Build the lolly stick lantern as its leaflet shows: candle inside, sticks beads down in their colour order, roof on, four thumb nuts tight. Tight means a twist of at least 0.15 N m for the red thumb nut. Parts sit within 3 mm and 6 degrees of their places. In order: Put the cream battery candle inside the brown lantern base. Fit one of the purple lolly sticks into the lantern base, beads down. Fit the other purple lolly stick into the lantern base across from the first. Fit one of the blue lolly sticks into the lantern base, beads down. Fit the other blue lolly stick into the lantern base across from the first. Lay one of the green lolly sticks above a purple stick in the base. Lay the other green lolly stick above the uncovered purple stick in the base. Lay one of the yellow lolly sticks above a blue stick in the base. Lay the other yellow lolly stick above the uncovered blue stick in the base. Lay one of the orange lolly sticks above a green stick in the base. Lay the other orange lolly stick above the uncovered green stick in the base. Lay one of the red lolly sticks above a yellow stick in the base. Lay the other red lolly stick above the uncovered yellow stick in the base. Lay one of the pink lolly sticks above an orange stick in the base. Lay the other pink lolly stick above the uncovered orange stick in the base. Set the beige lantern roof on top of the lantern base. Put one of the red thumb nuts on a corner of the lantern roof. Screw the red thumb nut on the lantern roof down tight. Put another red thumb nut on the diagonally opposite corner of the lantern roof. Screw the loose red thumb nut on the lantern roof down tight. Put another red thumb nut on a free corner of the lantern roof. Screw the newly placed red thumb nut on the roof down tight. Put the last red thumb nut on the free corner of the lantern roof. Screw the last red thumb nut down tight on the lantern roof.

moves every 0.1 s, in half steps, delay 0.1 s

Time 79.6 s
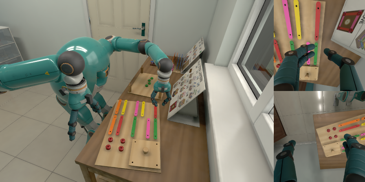C535 R454606347500600500535500594126t500425646i512574647m488574647e383568355 L536637412500600500600500491023t500521646i512480647m488480647e516579484

B501490493
hold
hold
hold
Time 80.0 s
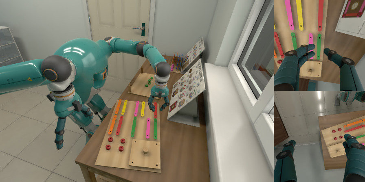C535 R449606341500600500538500593126t500425646i512574647m488574647e378568350 L533637403500600500599500489023t500521646i512480647m488480647e514579476

B500503502
B499509506
B499510507
hold
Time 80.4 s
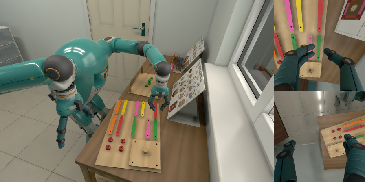C535 R451606342500600500537500593126t500425646i512574647m488574647e379568352 L534637406501600500599500490023t500521646i512480647m488480647e514579479

hold
hold
hold
hold
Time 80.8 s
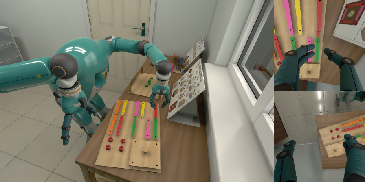C535 R452606344500600500536500593126t500425646i512574647m488574647e381568353 L535637408500600500600500490023t500521646i512480647m488480647e515579481

hold
hold
hold
hold
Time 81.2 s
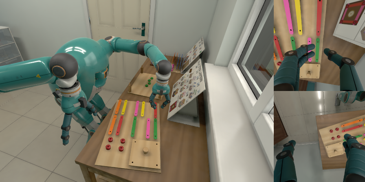C535 R452606344500600500536500593126t500425646i512574647m488574647e381568353 L535637408500600500600500490023t500521646i512480647m488480647e515579480

hold
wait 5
B500502501
B500504503
B500505504
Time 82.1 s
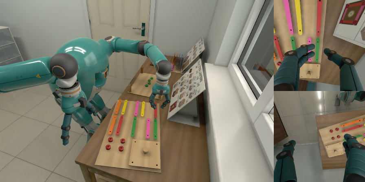C535 R452606345500600500536500593126t500425646i512574647m488574647e381568353 L535637409500600500600500490023t500521646i512480647m488480647e515579481

B499505503
L500496500 B500499499
L498480500
L497468495
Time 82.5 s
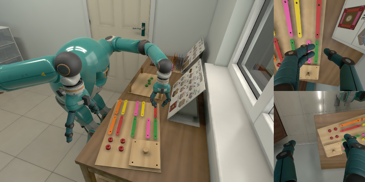C535 R454606347500600500536500593126t500425646i512574647m488574647e382568354 L536636411500600500600500491023t500521646i512480647m488480647e515579483

L499470496
L498486498
L496526489
L493564482500502500500
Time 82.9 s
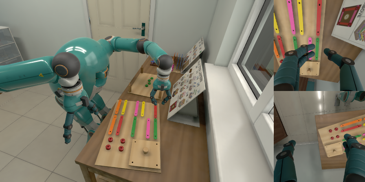C535 R453606346500600500536500593126t500425646i512574647m488574647e382568354 L536631410500600500600500491023t500521646i512480647m488480647e514576481

L492586478
L492590480500502500500
L493572484
L496548489
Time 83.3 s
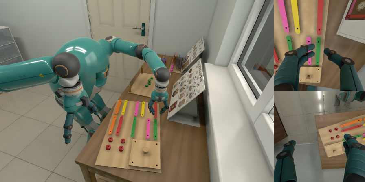C535 R453606346500600500536500593126t500425646i512574647m488574647e382568354 L533648405500600500599500489023t500521646i512480647m488480647e511586477

L499524494
hold
hold
hold
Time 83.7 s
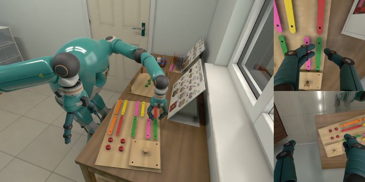C535 R453606346500600500536500593126t500425646i512574647m488574647e382568354 L533654404500600500599500489023t500521646i512480647m488480647e509590475

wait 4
L500500502
hold
hold
L500502500
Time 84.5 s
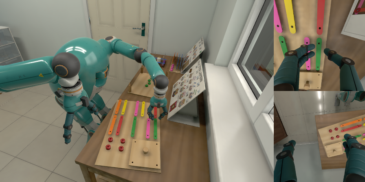C535 R453606346500600500536500593126t500425646i512574647m488574647e382568354 L533654404500600500599500489023t500521646i512480647m488480647e510590475

L498514500
L498528498
L498538498
L500538498t500495500i500505500m500506500
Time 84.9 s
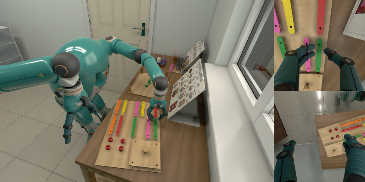C535 R453606346500600500536500593126t500425646i512574647m488574647e382568354 L533656404500600500599500489023t500521646i512480647m488480647e509592475

L500528500i500506500
L500516500t500494500m500507500
Lt500494500i500506500m500507500
Lt500498499i500502499m500503499
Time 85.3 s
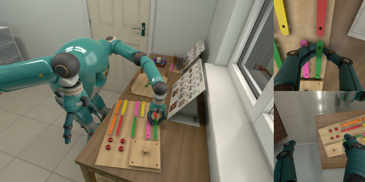C535 R453606346500600500536500593126t500425646i512574647m488574647e382568354 L533663404500600500599500489015t500517646i512484647m488484648e509595474

L500502500t500495497i500504498m500505497
Lt500491496i500506497m500508496
Lt500490496
Li500506498
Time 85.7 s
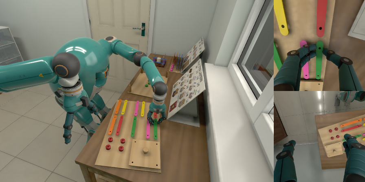C535 R453606346500600500536500593126t500425646i512574647m488574647e382568354 L533664404500600500599500489013t500516645i512486646m488486647e509595474

L500496500
L500480500
L501460504
L506440523500502500500
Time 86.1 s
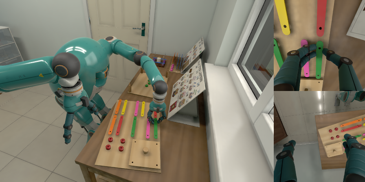C535 R453606346500600500536500593126t500425646i512574647m488574647e382568354 L533662404500600500599500489013t500516645i512486647m488485647e509594474

L509430547
L517436570500502500500
L520450587
L522456596502502502500
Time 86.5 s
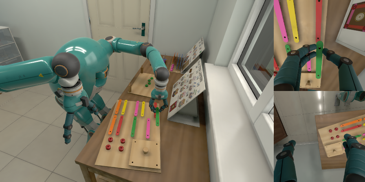C535 R453606346500600500536500593126t500425646i512574647m488574647e382568354 L536647416501600500599499488013t500516645i512486647m488485647e519584487

L522458596502504502500
L522460596
L524462598500502500500
L524468598
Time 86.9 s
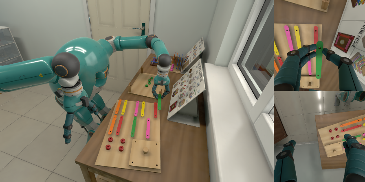C535 R453606346500600500536500593126t500425646i512574647m488574647e382568354 L540638437501600500599499486013t500516645i512486647m488485647e530577509

L524476598502504502500
L523484602
L525490603502502500500e500488596
L525496603502502500500e494490593
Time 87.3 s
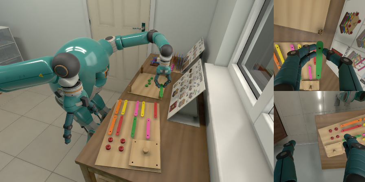C535 R453606346500600500536500593126t500425646i512574647m488574647e382568354 L546633459500600499599500484013t500516645i512486647m488485647e533574531

L525498603e488494595
L525500605500504500500
L525500603
L525500603502502500500
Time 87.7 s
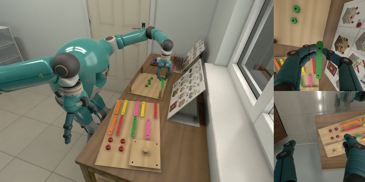C535 R453606346500600500536500593126t500425646i512574647m488574647e382569354 L551633479500600500598499482013t500516645i512486647m488485647e530572552

L525502603502502500500
L525500603500504500500
L525500605
L523500602502502500500
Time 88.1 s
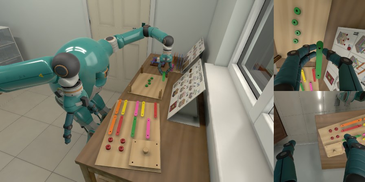C535 R453606346500600500536500593126t500425646i512574647m488574647e382569354 L557633505501600499598499480013t500516645i512486647m488485647e524573570

L523500602502502500500e458492557
L525498603500504500500
L525498603
L525500603502502500500
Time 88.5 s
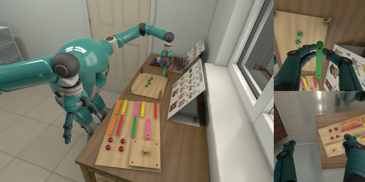C535 R453606346500600500536500593126t500425646i512574647m488574647e382568354 L561632525500600500597500478013t500516645i512486647m488485647e515573584

L525500603502502500500
L525500603500502500500
L525500605500502498500
L525500605500504498500
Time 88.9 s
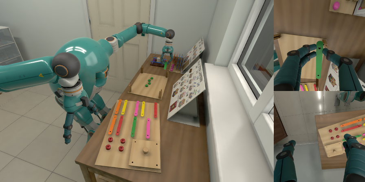C535 R453606346500600500536500593126t500425646i512574647m488574647e382568354 L568632551500600499597500476013t500516645i512486647m488485647e507573592

L523500602
L523500602502502500500
L525500605502502500500
L525500605
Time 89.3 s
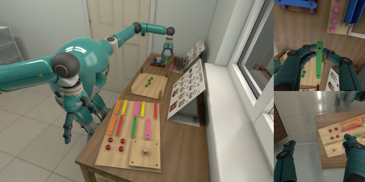C535 R453606346500600500536500593126t500425646i512574647m488574647e382568354 L572632571500600500597500474013t500516645i512486647m488485647e502573596

L525500603500504498500
L526500601
L524500596502502500500
L518500577502502500500e522504482
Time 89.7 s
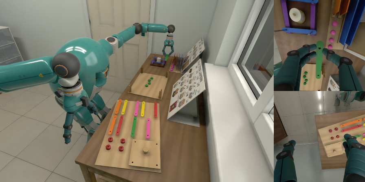C535 R453606346500600500536500593126t500425646i512574647m488574647e382568354 L578632594500600499596500472013t500516645i512486647m488485647e503575596

L513500551
L507498526
hold
hold
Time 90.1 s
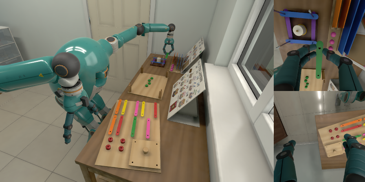C535 R453606346500600500536500593126t500425646i512574647m488574647e382568354 L581632606500600500596500471013t500516645i512486647m488485647e507576593

L500500500
hold
B498504499
B495512498
B492521497
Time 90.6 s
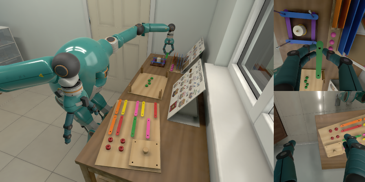C535 R453606346500600500536500593126t500425646i512574647m488574647e382568354 L581632606500600500596500471013t500516645i512486647m488485647e507576593

B489527496
B488529495
B488529494
B489526495
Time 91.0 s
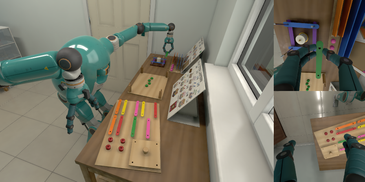C535 R451606358500600500537500593126t500425646i512574647m488574647e380568366 L582632616500600500595500470013t500516645i512486647m488485647e508576604

B492520497
B495512498
hold
hold
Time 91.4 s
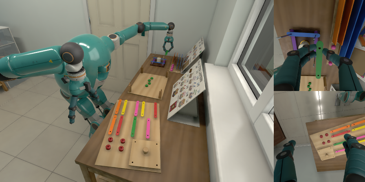C535 R450605367500600500538500593126t500425646i512574647m488574647e378568376 L583633624500600500595500469013t500516645i512486647m488485647e510576612

hold
hold
hold
hold
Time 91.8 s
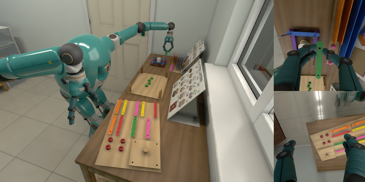C535 R449606366500600500538500592126t500425646i512574647m488574647e378568376 L583632624500600500595500469013t500516645i512486647m488485647e510576612

hold
L494504509
L488508520
L485510526500502500500
